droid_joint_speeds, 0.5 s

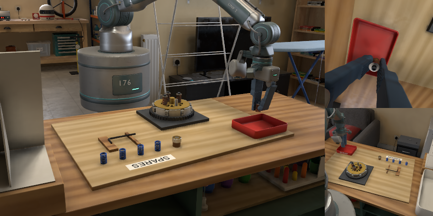R joints -21 64 61 0 54 -69, 701 250 84, 1 0 -100, -100 0 -1, 16. Torso joints 249. Base. Camera 1462 -563 431, -82 47 -32, 49 87 1

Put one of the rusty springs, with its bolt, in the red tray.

[-0.01, 0.12, -0.02, 0.01, -0.12, -0.01, 1.00, 0.000, 0.000, 0.000, 0.000]
